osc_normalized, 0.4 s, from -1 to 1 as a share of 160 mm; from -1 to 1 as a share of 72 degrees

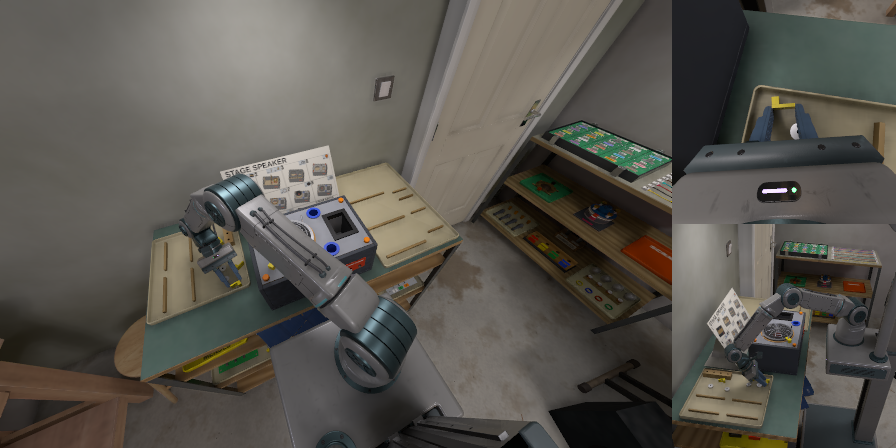R 461 297 873, -59 -16 -79, -25 97 -1, 31. Base. Camera -7 118 1600, 58 -27 -77, -42 -91 0

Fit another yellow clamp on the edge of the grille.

[-0.004, -0.050, 0.261, 0.042, -0.023, 0.049, 1.00, 0.000, 0.000, 0.000]
